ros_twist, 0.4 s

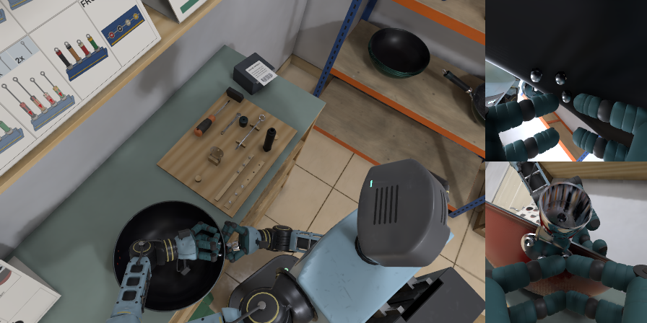R 307 177 63, 43 85 32, 73 -53 43, 0, tips 19 -8 109, 19 7 109, -19 5 108, -19 -5 108. L 306 167 94, -32 -93 -19, 76 -14 -63, 11, tips 19 14 109, 19 -14 109, -19 -14 109, -19 14 109. Base. Camera 105 348 1090, 32 -34 -88, -60 -80 9

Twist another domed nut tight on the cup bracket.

right_twist: {linear: {x: -0.004, y: 0.003, z: -0.001}, angular: {x: 0.11, y: 0.24, z: 0.11}}
right_gripper: {position: 0.000}
right_thumb: {thumb_x: 0.000, thumb_y: 0.000, thumb_z: 0.000}
right_index: {index_x: 0.000, index_y: 0.000, index_z: 0.000}
right_middle: {middle_x: 0.000, middle_y: 0.001, middle_z: 0.001}
right_ring: {ring_x: 0.000, ring_y: -0.001, ring_z: 0.001}
left_twist: {linear: {x: 0.000, y: 0.000, z: 0.000}, angular: {x: 0.00, y: 0.00, z: 0.00}}
left_gripper: {position: 0.012}
left_thumb: {thumb_x: 0.000, thumb_y: 0.000, thumb_z: 0.000}
left_index: {index_x: 0.000, index_y: 0.000, index_z: 0.000}
left_middle: {middle_x: 0.000, middle_y: 0.000, middle_z: 0.000}
left_ring: {ring_x: 0.000, ring_y: 0.000, ring_z: 0.000}
cmd_vel: {linear: {x: 0.000, y: 0.000}, angular: {z: 0.000}}
